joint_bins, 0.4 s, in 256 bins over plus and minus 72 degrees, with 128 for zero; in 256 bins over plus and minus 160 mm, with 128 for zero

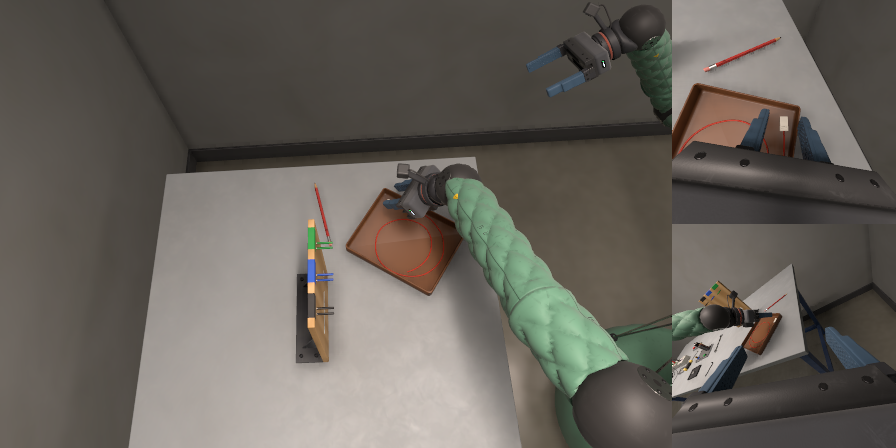R joints -4 56 48 136 -97 74 31, 541 -517 207, 87 34 -36, 19 -90 -39, 110. L joints 121 -1 -122 89 81 -41 -106, 843 -287 67, 59 -29 -76, -44 -90 0, 41. Torso joints 458. Camera 840 308 1137, 11 -43 -90, -99 -10 -7

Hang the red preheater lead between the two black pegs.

128 128 128 128 128 128 128 255 125 127 127 126 126 129 128 53 128
